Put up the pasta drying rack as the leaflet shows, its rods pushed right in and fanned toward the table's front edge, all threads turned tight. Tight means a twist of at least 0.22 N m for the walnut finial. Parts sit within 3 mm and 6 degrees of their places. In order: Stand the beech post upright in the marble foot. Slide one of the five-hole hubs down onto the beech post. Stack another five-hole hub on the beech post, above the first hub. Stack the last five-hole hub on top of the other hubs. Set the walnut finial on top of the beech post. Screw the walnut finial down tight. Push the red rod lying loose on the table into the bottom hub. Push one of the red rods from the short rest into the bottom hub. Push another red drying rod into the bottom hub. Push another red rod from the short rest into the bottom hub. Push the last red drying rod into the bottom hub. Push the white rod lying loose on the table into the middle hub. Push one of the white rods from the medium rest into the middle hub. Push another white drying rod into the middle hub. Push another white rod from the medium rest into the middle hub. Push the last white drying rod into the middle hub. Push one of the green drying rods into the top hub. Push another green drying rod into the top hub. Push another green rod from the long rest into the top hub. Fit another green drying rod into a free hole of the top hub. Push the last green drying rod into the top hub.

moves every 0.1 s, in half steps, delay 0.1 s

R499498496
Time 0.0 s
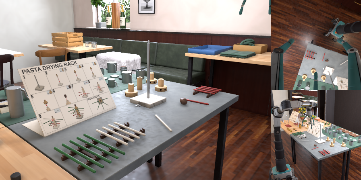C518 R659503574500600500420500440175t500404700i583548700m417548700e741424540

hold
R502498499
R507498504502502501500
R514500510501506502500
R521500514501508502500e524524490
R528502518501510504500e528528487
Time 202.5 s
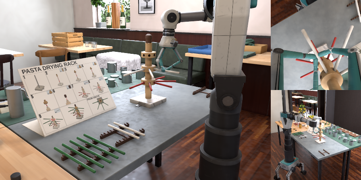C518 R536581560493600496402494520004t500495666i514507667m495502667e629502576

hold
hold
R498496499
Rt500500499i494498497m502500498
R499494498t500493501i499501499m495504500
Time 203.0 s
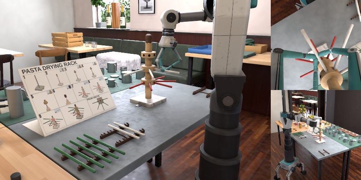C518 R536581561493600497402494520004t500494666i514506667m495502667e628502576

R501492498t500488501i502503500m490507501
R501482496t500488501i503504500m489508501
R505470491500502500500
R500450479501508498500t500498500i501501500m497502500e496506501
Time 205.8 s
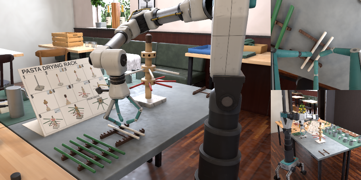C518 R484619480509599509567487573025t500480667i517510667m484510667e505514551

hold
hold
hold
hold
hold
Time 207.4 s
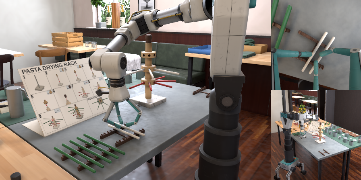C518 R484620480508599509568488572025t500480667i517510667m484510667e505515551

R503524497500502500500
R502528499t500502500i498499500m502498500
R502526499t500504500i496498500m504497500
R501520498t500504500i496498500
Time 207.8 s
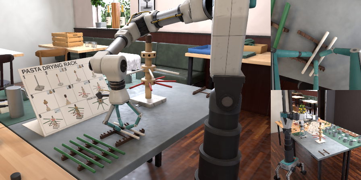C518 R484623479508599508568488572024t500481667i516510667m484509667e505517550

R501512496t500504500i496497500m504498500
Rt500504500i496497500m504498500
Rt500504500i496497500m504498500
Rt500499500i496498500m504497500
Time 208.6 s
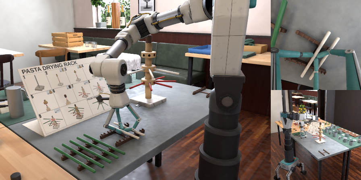C518 R484626479508599508569488572008t500485667i507504668m493505668e505518550

Rt500502499i498498498m502498498
R501500498t500505498i495497496m505496496
R501494498t500508495i492495493m508495493
R502482499i491494494m509494494e498484501
R504458501502504501500t500508496m509494494
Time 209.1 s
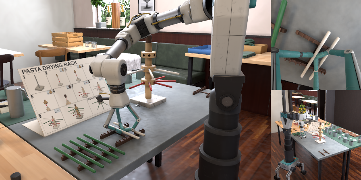C518 R484626479508599508569488572005t500486666i506503667m495504667e505518550

R509432507502508501500
R517406519504522501500
R529388537507540504500
R541374553509556507500
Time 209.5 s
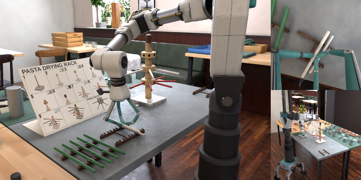C518 R486615481508599509573488567005t500486666i506503667m495504667e507510555

R549364561510566509500
R555362569509570511500
R558362574509574511500e584422577
R564372582509576511500
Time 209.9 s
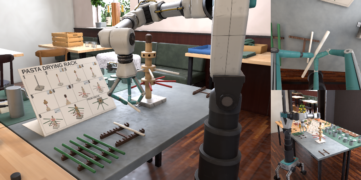C518 R492596490506599511591490540005t500486666i506503667m495504667e515501564

R572384593509580511500
R579400603509582511500
R587420613509582513500
R591440621509582513500
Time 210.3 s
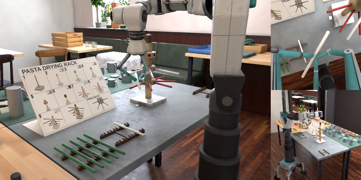C518 R503577505504599513600496497005t500486666i506503667m495504667e533491577

R596460626509578513500
R599478629509576513500
R599488629507574512500
R599496629507574512500
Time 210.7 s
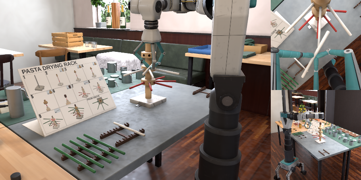C518 R518569526502599515588505454005t500486666i506503667m495504667e566490588

R598502631506574514500
R599510629506574514500e747552442
R601518630508572515500e732554421
R598526625506570514500e705552405
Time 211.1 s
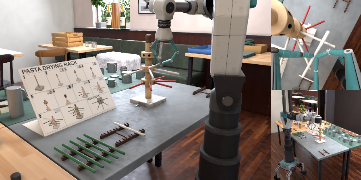C518 R534569548501599517561513422005t500486666i506503667m495504667e606497586

R592534619506568514500e677544400
R580536607504562514500e643538405
R566534591505554512500
R543532568504540509500
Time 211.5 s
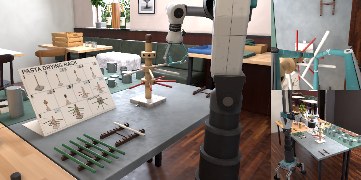C518 R549574569500598519525518405004t500486666i506503667m495504667e636504571

R512530545504528507500
R491526525
R483518510
R485510502502502501500
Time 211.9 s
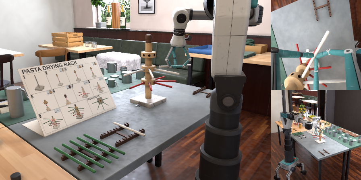C518 R553580579499598521506521402004t500486666i506503667m495504667e642506566

hold
hold
hold
hold
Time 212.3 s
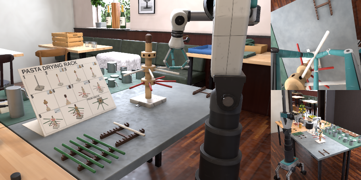C518 R552581579499598521505521402004t500486666i506503667m495504667e641506567

R499498498
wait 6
R499498496500504500500
R497498495500510500500
R495498495500512500500
R491498495500510500500
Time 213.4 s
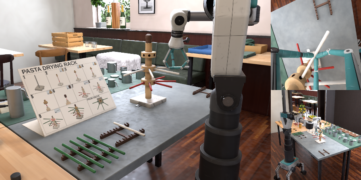C518 R551582579499598521503521402004t500486666i506503667m495504667e641506567

R491496495
R491496495
R493496496
R494498498
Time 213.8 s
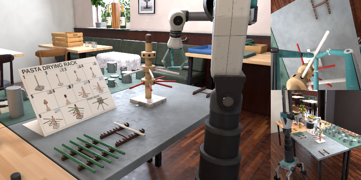C518 R550581578500598521499521402004t500486666i506503667m495504667e638505569

R492498498
R490498497
R487498496e492506506
R487498496
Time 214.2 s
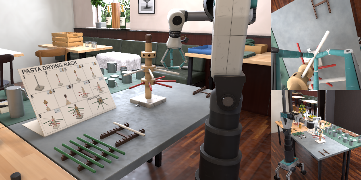C518 R549581578500598521499521402004t500486666i506503667m495504667e637505570

R484498498
R486498498i490495494
R484498498
R484496498
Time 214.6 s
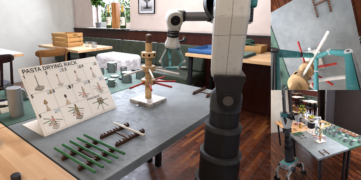C518 R547582578500598521499521402004t500486666i506503667m495504667e635505572

R487496496
R487496496
R488498497
hold
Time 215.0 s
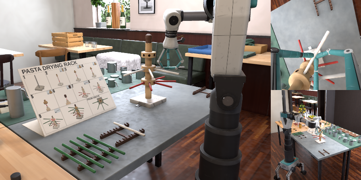C518 R544581578500598521499521402004t500486666i506503667m495504667e632505574

hold
R501496498
hold
hold
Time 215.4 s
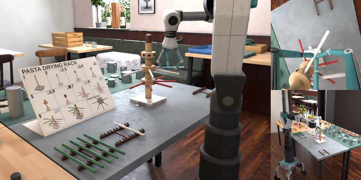C518 R544582578500598521499521402004t500486666i506503667m495504667e631504574

hold
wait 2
Rt500504498i494497496m505496496
R501496496t500501500i499499500m501499500
Rt500499500i501500500m499500500
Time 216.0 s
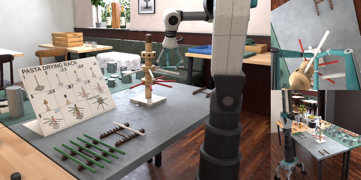C518 R544581578500598521499521402005t500486666i506503667m495504667e632505574

R501492496t500499500i501501500m498501500
R502482494t500498500i502501500
R503470490t500498500i503501500m497501500
R498456477500496500500t500493500i509504500m492504500
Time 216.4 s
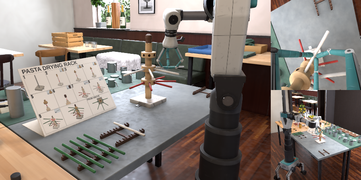C518 R544580578500598521499521402009t500484666i507505668m493505668e632504574

R489450457499490498500t500495501i508505500m491505500
R468460427499480496500t500498501m493503500
R451476401498470491500t500502501
R440496373497450487500t500503500
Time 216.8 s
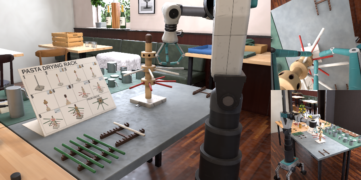C518 R540573569500598521508521403025t500479667i516510668m484509668e625502578

R439506354495432482500
R447516340493414479500
R453522333492402477500
R457526332492394477500
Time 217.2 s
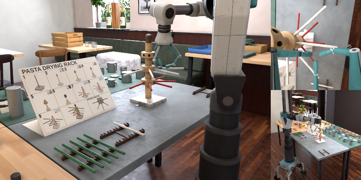C518 R531575544502598519550515415024t500481667i516510668m484509668e595496588

R457532334489394478500e268466500
R449544340489402480500e264474476
R439556354490414483500
R425572367492426485500
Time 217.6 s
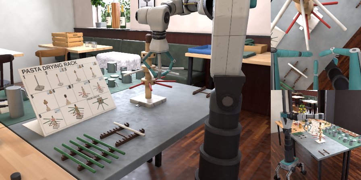C518 R524581521504599516587505450024t500481667i516510668m484509668e564492588

R417586379491430487500
R412598392489422487500
R410604404487410486500e380554423
R413608418487398486500e401552425
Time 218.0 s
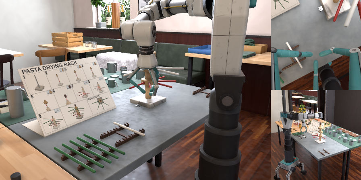C518 R508597500507599514600493497024t500481667i516510668m484509668e524499572

R417604427485394486500e418546429
R426594438487400488500e436542439
R437580449486412490500
R451562461490432493500
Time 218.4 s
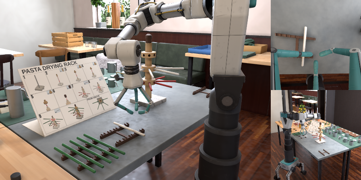C518 R497612490509599511587487547024t500481667i516510668m484509668e513505562

R464546471491448495500
R476528481494468498500
R487514488496480499500
R496506493
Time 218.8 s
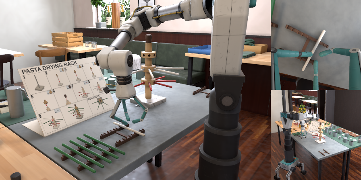C518 R491620486509599509570487570024t500481667i516510668m484509668e508509556

hold
hold
R501498498
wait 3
R501504498
R501512498
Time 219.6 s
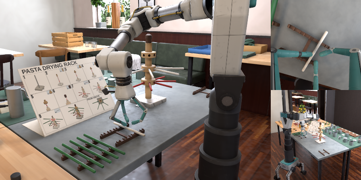C518 R490620485509599508568488572024t500481667i516510668m484509668e508510555

R501522496
R501528496501500502500t500503500i497498500m503499500
R501526496t500505500i496497500m504497500
R501520498t500505500i496497500m504497500
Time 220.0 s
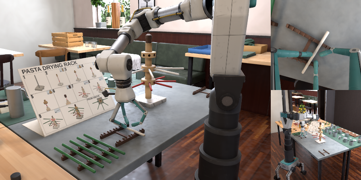C518 R490624485509599509568488572021t500483667i514509668m485509668e507513554

R501512498t500505500i495497500m504497500
Rt500505500i495497500m505498500
Rt500499500i495497500m505498500
Ri495497500m504497500
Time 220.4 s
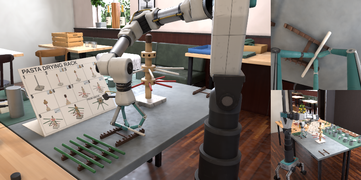C518 R490626485508599509568488572011t500488668i510506668m489507668e507513554

Ri495496499m504496500
Ri495496499m504496500
Rm504496499
Rt500502499i498497498m502498498
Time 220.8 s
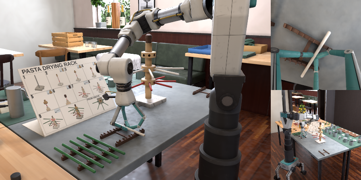C518 R490626485508599509568488572006t500485668i505504668m494504669e507513554

Rt500506497i495496495m505496495
Rt500509495i491494493m509494493
R501492496
R501478496
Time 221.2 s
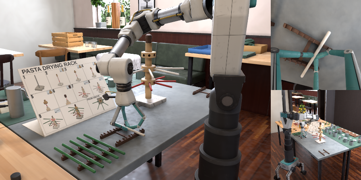C518 R490626485508599509568488572005t500486666i505504667m494504667e507513554

R504454501500504500500
R507424506501510502500i491494494
R516394517503522505500e524438540
R527368528504538509500e538422550
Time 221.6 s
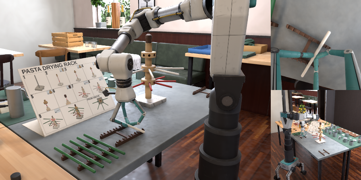C518 R490618486508599509571488570005t500486666i505504667m494504667e509508557

R537352539505552512500e555408565
R542342545504560514500
R543338547504564516500
R545336548504564516500
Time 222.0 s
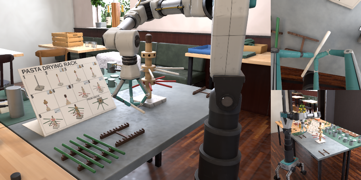C518 R495598491503600509586492551005t500486666i505504667m494504667e515497565

R544336550504564516500
R546338550504564514500e599420555
R549346561503562513500e618430554
R557360580501558513500e651448561
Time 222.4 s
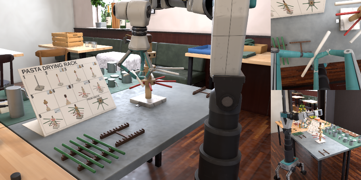C518 R501572500497599510599501517005t500486666i505504667m494504667e530483575

R567386602501548511500
R576416623499540510500
R585450634500528506500
R589482641501518504500
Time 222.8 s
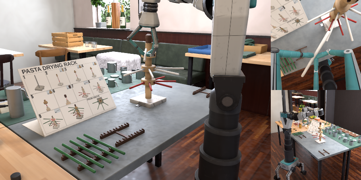C518 R512550518492599511598509485005t500486666i505504667m494504667e567480587

R595504643502512501500
R596516641502508501500
R596522641502508501500e729610445
R593524642502508501500
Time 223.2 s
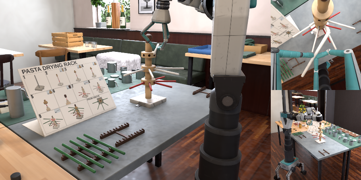C518 R525550539492599511597511479005t500486666i505504667m494504667e597492588

R589530643501510502500
R580538647501516502500e661560408
R565550649501524504500e625540416
R547560652502532507500e592528432
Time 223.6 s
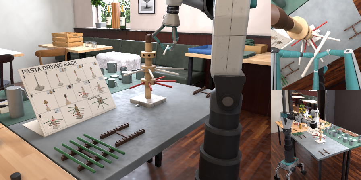C518 R540555563491599511596512473005t500486666i505504667m494504667e629507575

R527572651501540511500e555522453
R507582647500546515500e528518473
R494582633498546514500e507512491
R487576615498544514500e493510502
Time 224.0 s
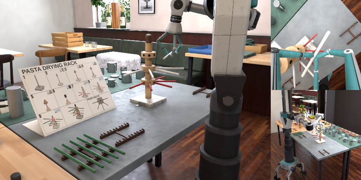C518 R546566588488599512588516454005t500486666i505504667m494504667e640511567

R481564582499534510500e487508509
R475554545500524508500
R473538513501514504500
R478524496
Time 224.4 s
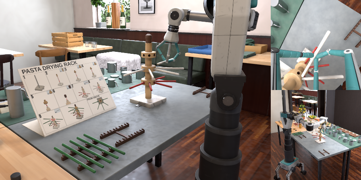C518 R543579604485598513574520436005t500486666i505504667m494504667e638512568

R486512490501504502500
hold
hold
hold
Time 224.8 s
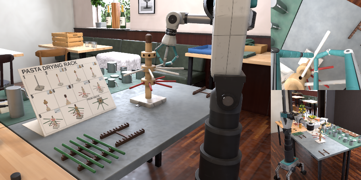C518 R540582603484598514572521434005t500486666i505504667m494504667e637512569

hold
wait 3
R499496496500502500500
R500496494499506502500
R498496491498506501500
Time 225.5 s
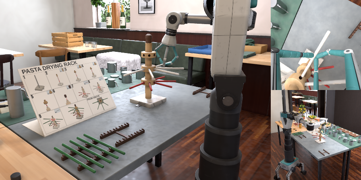C518 R540582603484598514572521434005t500486666i505504667m494504667e637512569

R496498491498506501500
R494498490
R494498492
R496496493
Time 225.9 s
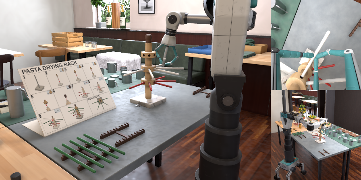C518 R539582602484598513570521432005t500486666i505504667m494504667e637512569

R496496493
R496498493
R494498490
R493498490
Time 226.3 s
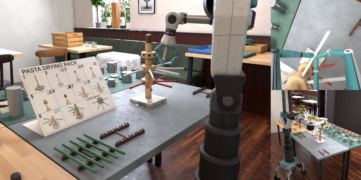C518 R539582601484598513570521431005t500486666i505504667m494504667e637511569

R491496487
R489496487
R489498487
R489498487
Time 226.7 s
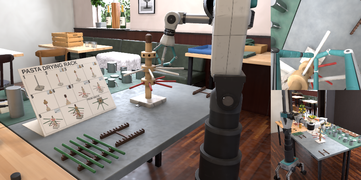C518 R537582599484598513570521431005t500486666i505504667m494504667e635511570

R491498487
R491496487
R491496487
R493496488e498506501
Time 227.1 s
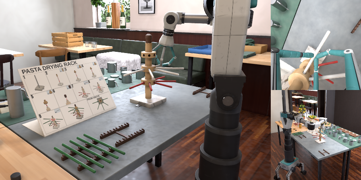C518 R535582598484598513570521431005t500486666i505504667m494504667e635510571

hold
hold
R499498496
hold
